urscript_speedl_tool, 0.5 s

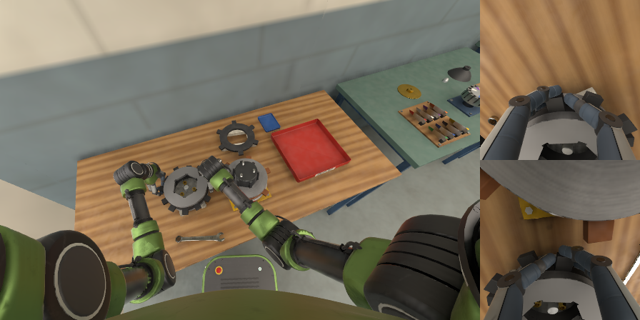R -133 845 382, -3 99 -10, 34 -8 -94, 14, tips 0 -15 144, 12 7 146, -12 26 147. L -368 846 366, 3 100 -9, 23 8 97, 14, tips 0 15 144, 12 -6 146, -12 -26 147. Base. Camera 1718, 0 85 52, 100 0 0

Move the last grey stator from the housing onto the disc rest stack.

speedl(in_tool([-0.005, 0.009, -0.090, 0.00, 0.00, 0.00]), a=5) # right
rq_move(133) # right
set_thumb([0.000, -0.041, 0.002]) # right
set_index([0.000, 0.060, 0.001]) # right
set_middle([0.000, 0.028, -0.001]) # right
speedl(in_tool([-0.009, -0.003, -0.067, 0.00, 0.00, 0.02]), a=5) # left
rq_move(134) # left
set_thumb([0.000, 0.041, 0.002]) # left
set_index([0.000, -0.061, 0.001]) # left
set_middle([0.000, -0.026, -0.001]) # left
set_base([0.000, 0.000, 0.000])
